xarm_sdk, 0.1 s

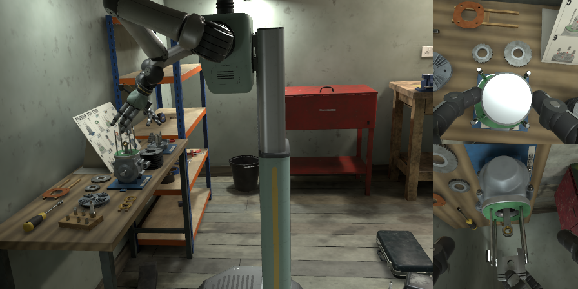R 488 -130 228, 0 71 -70, -100 0 0, 100, tips 0 -60 145, 23 102 129, 0 58 147, -23 103 129. L 482 3 264, 59 2 -80, 1 -100 -1, 45, tips 0 33 145, 23 -78 145, 0 -29 146, -23 -78 145. Base. Camera -113 1534 596, 14 -95 -27, -99 -13 -5
right.set_servo_cartesian([487.9, -130.4, 227.8, 179.7, 45.5, -90.4])
right.set_gripper_position(674)
right.move_thumb(0.0, -59.8, 145.3)
right.move_index(23.0, 102.5, 129.3)
right.move_middle(0.0, 57.8, 146.9)
right.move_ring(-23.0, 102.9, 128.7)
left.set_servo_cartesian([482.3, 3.3, 264.4, -179.0, -36.4, 0.0])
left.set_gripper_position(300)
left.move_thumb(0.0, 33.0, 144.9)
left.move_index(23.0, -77.9, 145.4)
left.move_middle(0.0, -29.2, 146.4)
left.move_ring(-23.0, -78.2, 144.6)
base.move(0.0, 0.0, 0.0)

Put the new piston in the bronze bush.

right.set_servo_cartesian([488.3, -130.0, 227.7, 179.7, 45.4, -90.4])
right.set_gripper_position(675)
right.move_thumb(0.0, -59.4, 145.4)
right.move_index(23.0, 102.3, 129.2)
right.move_middle(0.0, 58.3, 146.9)
right.move_ring(-23.0, 102.5, 128.2)
left.set_servo_cartesian([484.0, 6.7, 253.6, -179.2, -35.9, 0.6])
left.set_gripper_position(201)
left.move_thumb(0.0, 21.6, 142.9)
left.move_index(23.0, -78.0, 144.9)
left.move_middle(0.0, -13.0, 142.3)
left.move_ring(-23.0, -77.9, 144.8)
base.move(0.1, 0.0, 0.0)
